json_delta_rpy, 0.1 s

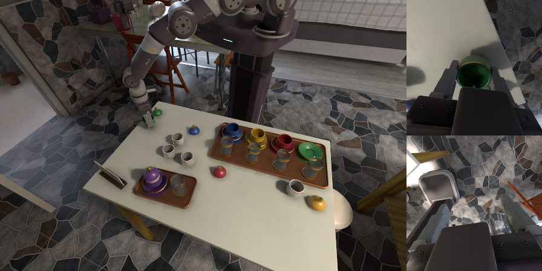R 278 -474 1098, 0 0 -100, 0 -100 0, 94. L 488 -105 836, -2 0 -100, -28 -96 0, 55. Base. Camera 732 551 1433, -44 -50 -74, -72 69 -4

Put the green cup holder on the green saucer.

{"left": {"position": {"x": -0.4, "y": 0.3, "z": 5.5}, "rotation": {"roll": 0.0, "pitch": -0.1, "yaw": 0.5}, "grip": 0.49}}
